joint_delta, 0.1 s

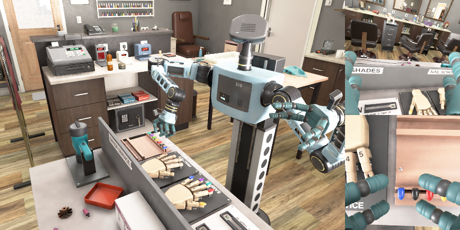R joints 101 54 -110 134 -118 76 0, 427 -162 86, 42 -3 -91, -8 -100 -1, 30, tips 19 -22 110, 19 25 110, -19 24 110, -19 -24 110. L joints -2 45 61 122 97 -73 85, 423 430 394, 91 -40 -7, -37 -90 24, 112, tips 19 66 131, 19 -66 131, -19 -66 131, -19 66 131. Torso joints 664. Base. Camera 1051 706 704, -57 -71 -42, -78 62 1

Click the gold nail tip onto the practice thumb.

R508555508490598505422485t500505500i500490499m500493499r500506499 L500500500500499500501500 B500500500
